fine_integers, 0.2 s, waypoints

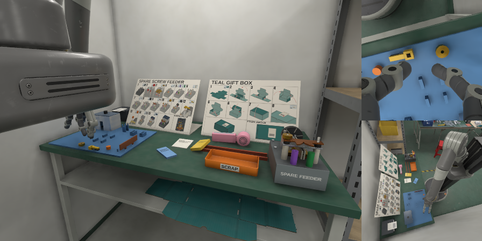R 406 339 877, -1 0 -100, 25 97 0, 30, tips 0 -28 176, 30 122 159, 0 26 178, -30 122 159. Base. Camera -99 -325 1130, 87 40 -27, 42 -91 -1
40642,33914,87731,-3875,-31086,36,3036,0,-2807,17562,3034,12244,15905,0,2559,17815,-3034,12230,15917,0,0,0

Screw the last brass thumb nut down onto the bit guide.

40313,37187,86112,-195,-31434,-43,3064,0,-2799,17570,3034,12566,15587,0,2593,17825,-3034,12557,15596,3,-8,1
